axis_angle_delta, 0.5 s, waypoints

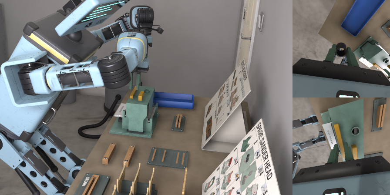R 405 -4 170, 0 0 -100, 100 1 0, 18. L 393 268 211, 1 0 -100, 43 -90 0, 32. Base. Camera 704 -1506 752, -15 91 -38, 98 18 4

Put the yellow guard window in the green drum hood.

right position: -0.8 -12.3 4.0; rotation: -0.03 -0.06 -1.00 0.9
left position: 3.0 -10.6 0.0; rotation: 0.00 0.01 -1.00 37.8; gripper: 2.0
base: 0.1 0.0 0.0
